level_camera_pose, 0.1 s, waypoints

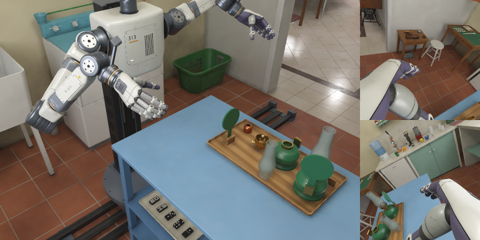R -61 529 837, 85 47 22, 23 4 -97, 96, tips 15 -12 123, 21 106 124, 4 106 125, -13 107 122, -28 104 102. L 358 533 1338, 33 64 -69, -86 -10 -50, 96, tips 15 12 123, 21 -106 124, 4 -106 125, -13 -107 122, -28 -104 102. Base. Camera 1729, 0 59 81, 100 0 0
R485632459585547522523504403096t500500500i500500500m500500500r500500500l500500500 L589633584533564431414490450096t500500500i500500500m500500500r500500500l500500500 B500500500

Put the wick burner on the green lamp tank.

B499508429
